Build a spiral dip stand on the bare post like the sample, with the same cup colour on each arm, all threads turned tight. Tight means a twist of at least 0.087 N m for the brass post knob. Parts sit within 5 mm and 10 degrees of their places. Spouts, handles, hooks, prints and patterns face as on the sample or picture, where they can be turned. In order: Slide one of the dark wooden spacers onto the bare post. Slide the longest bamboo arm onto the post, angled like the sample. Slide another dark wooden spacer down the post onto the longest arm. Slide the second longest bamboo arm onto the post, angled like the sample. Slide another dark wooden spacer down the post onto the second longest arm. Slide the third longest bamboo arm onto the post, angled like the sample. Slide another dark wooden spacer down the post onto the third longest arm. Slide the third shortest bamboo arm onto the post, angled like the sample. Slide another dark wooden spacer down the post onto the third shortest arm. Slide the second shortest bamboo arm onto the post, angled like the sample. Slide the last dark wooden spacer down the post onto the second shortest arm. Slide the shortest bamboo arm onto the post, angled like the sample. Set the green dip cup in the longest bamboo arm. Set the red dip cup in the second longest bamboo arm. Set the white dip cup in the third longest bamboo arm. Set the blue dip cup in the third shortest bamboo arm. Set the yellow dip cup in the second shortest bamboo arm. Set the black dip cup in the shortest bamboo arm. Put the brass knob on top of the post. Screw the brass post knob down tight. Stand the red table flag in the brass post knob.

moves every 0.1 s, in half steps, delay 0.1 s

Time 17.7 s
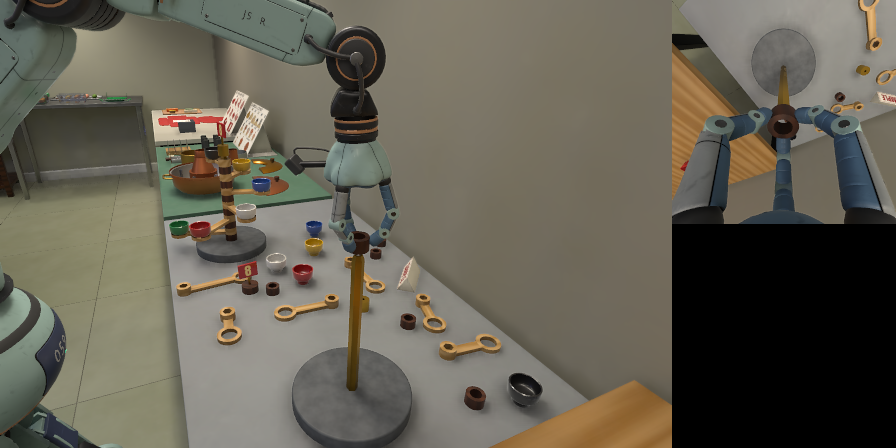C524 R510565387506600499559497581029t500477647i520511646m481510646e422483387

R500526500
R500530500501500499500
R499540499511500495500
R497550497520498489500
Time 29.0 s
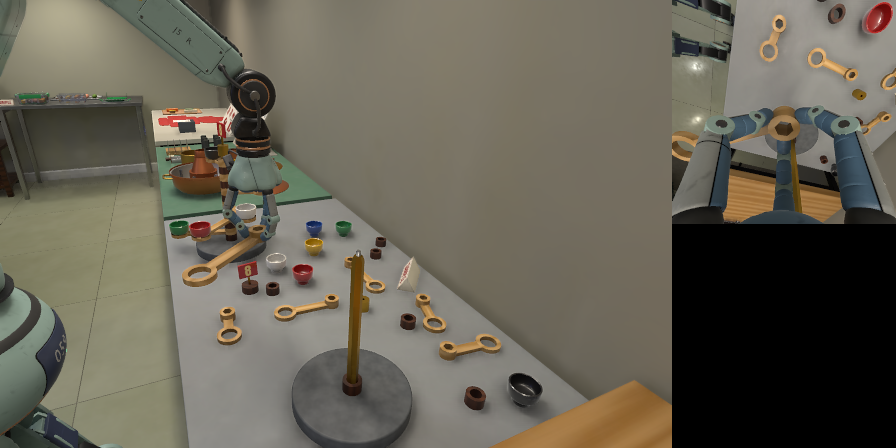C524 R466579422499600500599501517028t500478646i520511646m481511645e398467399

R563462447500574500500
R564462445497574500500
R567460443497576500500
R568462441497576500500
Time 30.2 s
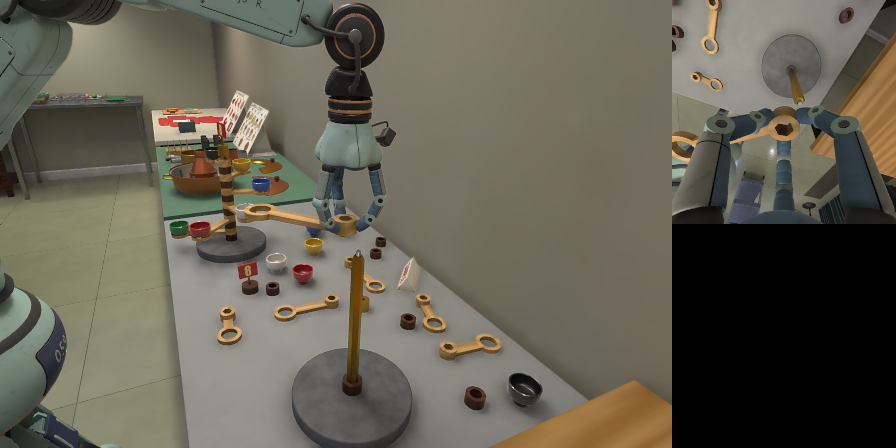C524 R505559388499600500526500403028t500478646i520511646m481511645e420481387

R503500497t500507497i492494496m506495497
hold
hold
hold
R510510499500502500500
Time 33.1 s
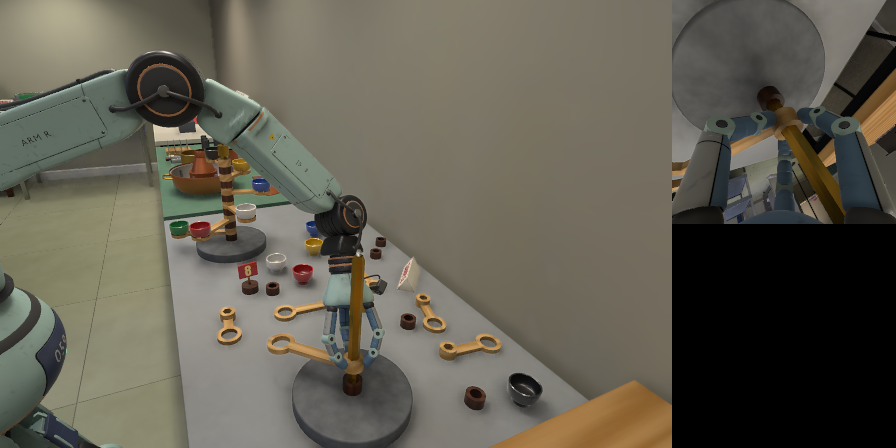C524 R510625388510586450517449416029t500482643i520514648m479513647e440514405

R500532500m512492493
R500516500t500501501i486489492m514491492
R500510497i484487490m516489491
hold
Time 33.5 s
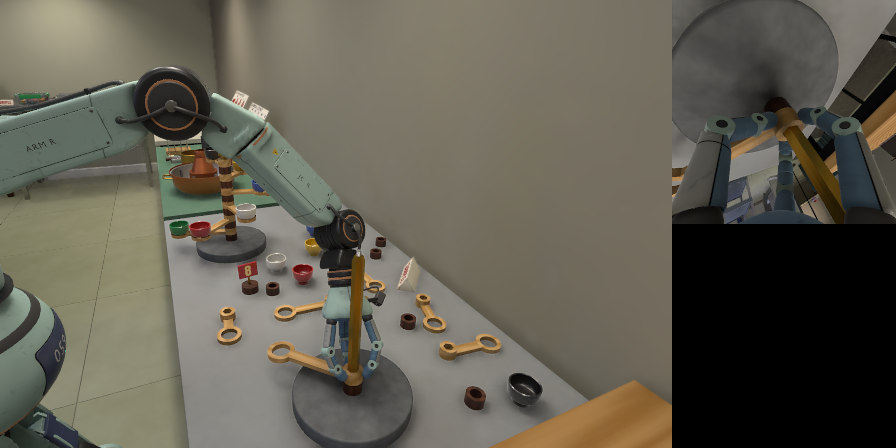C524 R510632388511586450517449416028t500484642i521515648m480515646e442519405

Ri484487491m516488491
R501500499500500500500
hold
R501502501
Ri483488490m517489490
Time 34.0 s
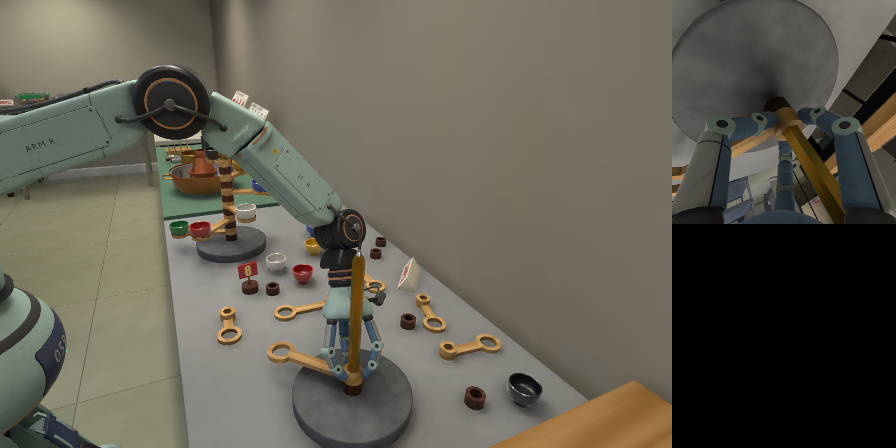C524 R510631388510587451517450415028t500483643i521514648m480514646e441519405

R500500500500500500500
hold
hold
hold
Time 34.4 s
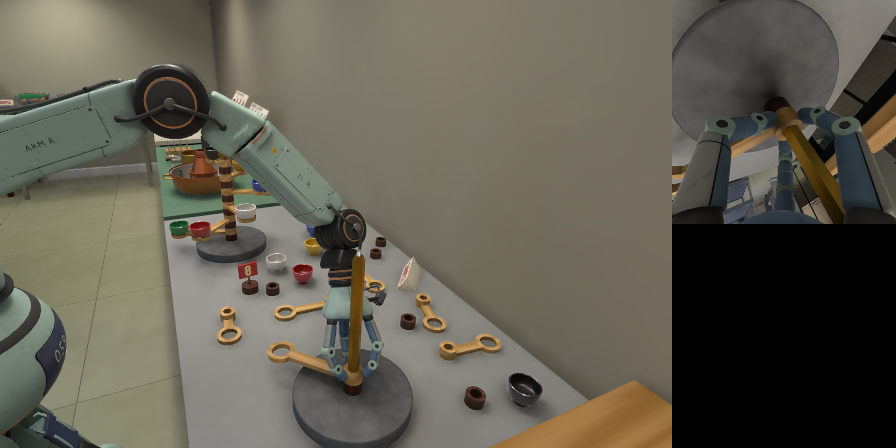C524 R510631388510587452517451415028t500483643i521514647m480514646e441518404

R500500500500500500500
Ri482489490m517490490
hold
hold
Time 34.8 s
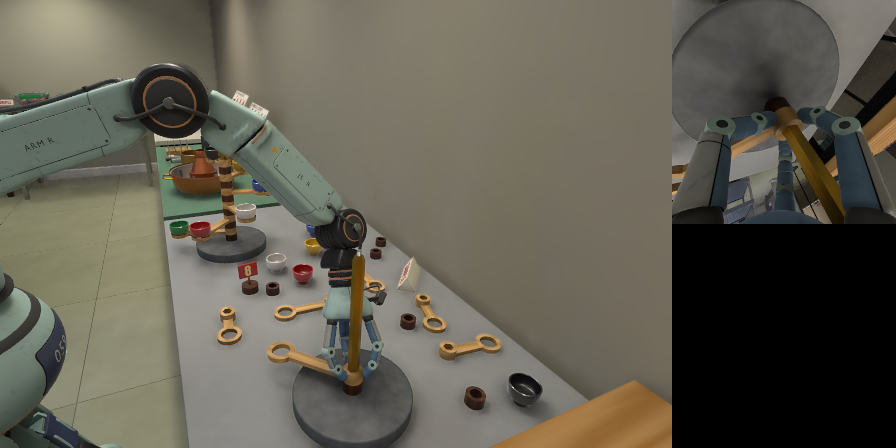C524 R510631388510588453517452414028t500483643i521514647m480514646e441518404

hold
R500506500494500500500t500500501i490494495m510495495
R500510497490500498500t500500501i499499500m501499500
Rt500497501i502501500m498501500
R500506497t500494502i503501500m497501500
R498496507t500486503i509503499m492502500
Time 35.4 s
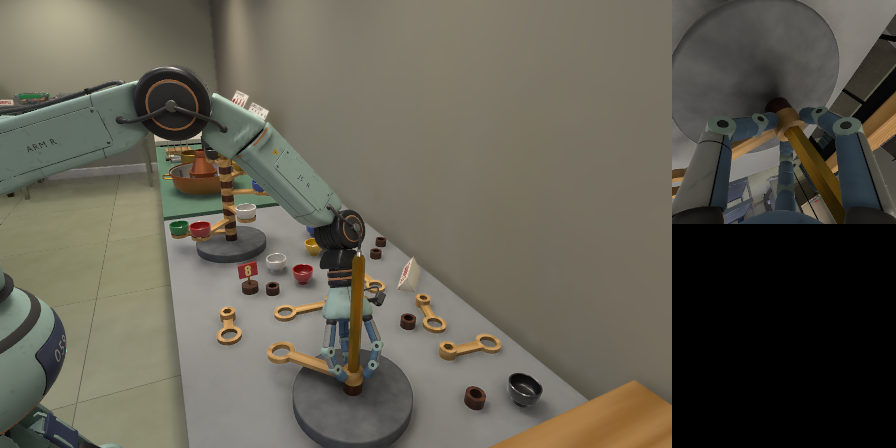C524 R510632389511586450517449416031t500485642i522516648m479516647e441519405

R495482521t500480505i509502499m491502500
R492466541500500500500i507501499m494501500
R484456559504498502500t500493502i502500499
R472460576510496505500t500499501i499499500
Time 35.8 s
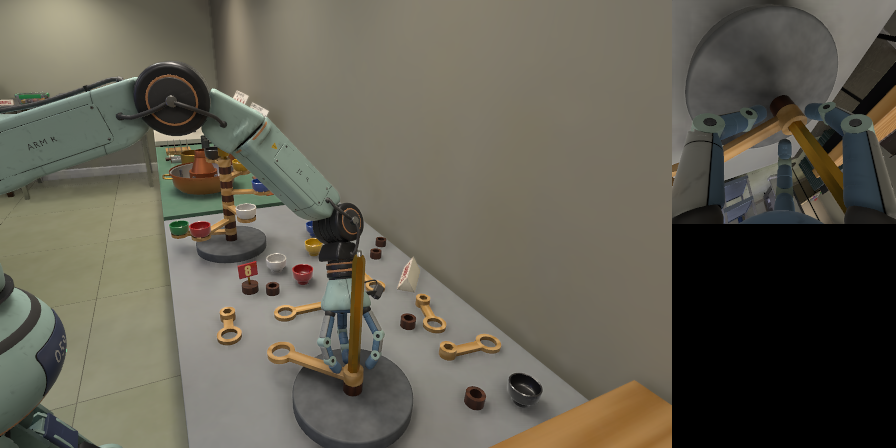C524 R509629391511586450517448416050t500469645i530518647m471518647e440517408

R460470589517496506500i499499500
R452482595522494509500
R447490596524492511500
R446496594522488509500
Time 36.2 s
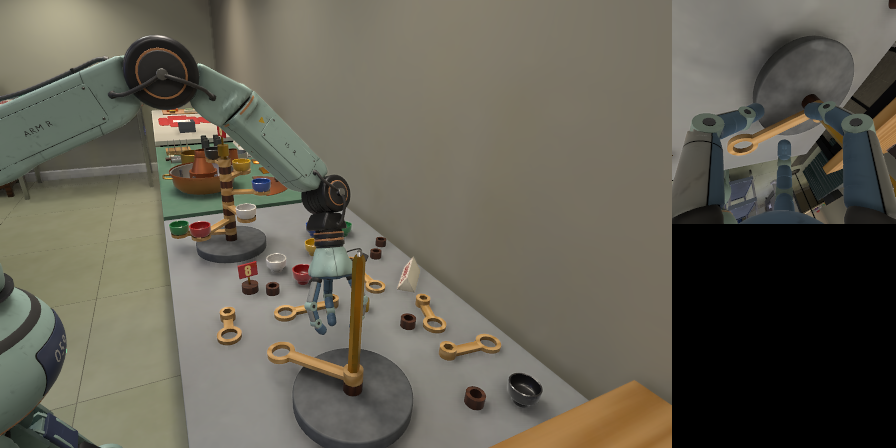C524 R501622411509591460522459412053t500466647i530518647m470518647e434508413

R445500593522488509500
R443502594522486509500
R442502593520486509500
R445502593518484508500
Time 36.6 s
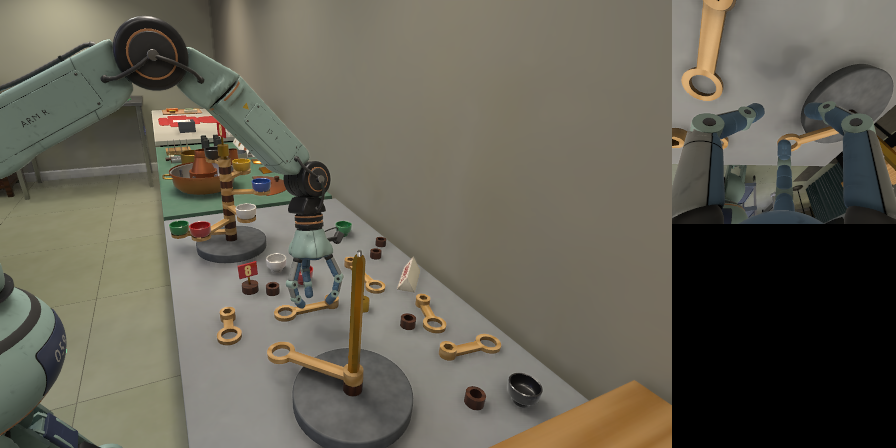C524 R489622432506597476533475409053t500466647i530518647m470518647e428503419

R442506593518482508500
R442506593517482506500
R442508593515480508500
R445512590514478506500t500499500
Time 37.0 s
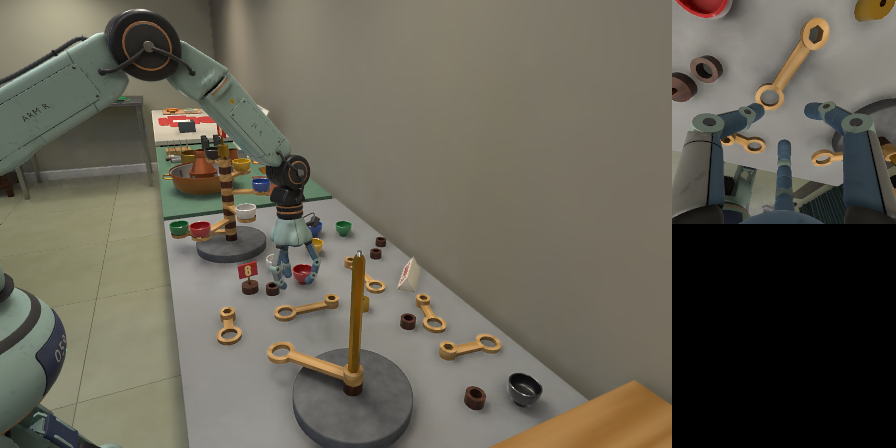C524 R476623453503599488545488412053t500466647i530518647m470518647e423500426

R445518587513478505500
R451526571511480503500
R464536550508482503500
R479534525504488502500
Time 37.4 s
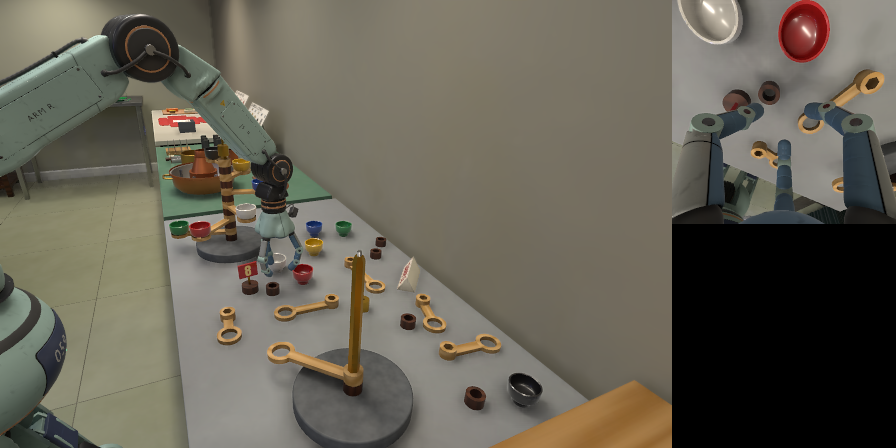C524 R465626471501600497559497419054t500465647i530518647m470518647e419502433

R494526508503496500500
R500514500
hold
hold
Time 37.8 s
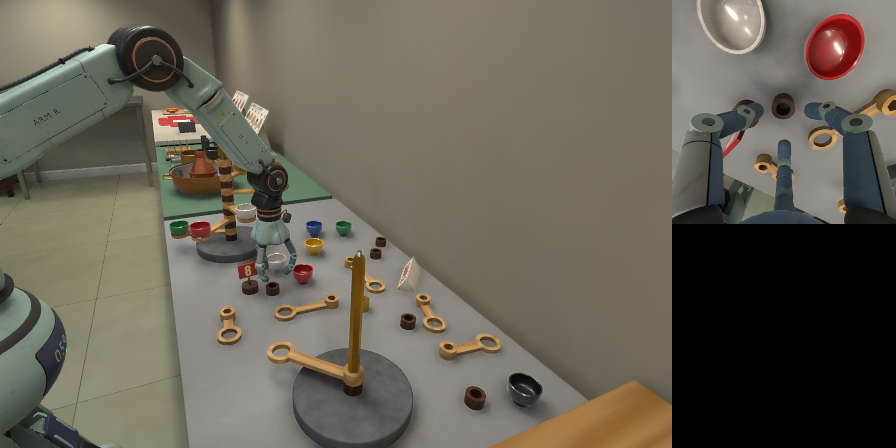C524 R462632475500600499563499422054t500465647i530518647m470518647e419505436

hold
hold
R499512499
R497524497
R496534496501500501500
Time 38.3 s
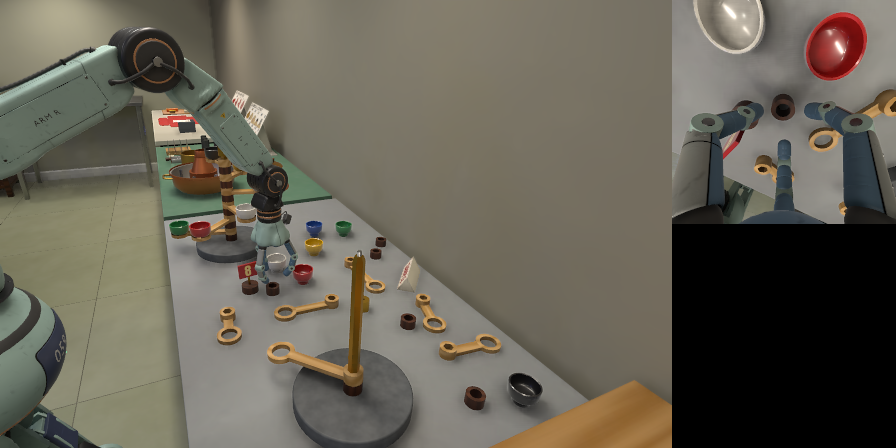C524 R462634474500600499563499422054t500465647i530518647m470518647e419506436

R499540496
R500536497
R500526500
R500518500
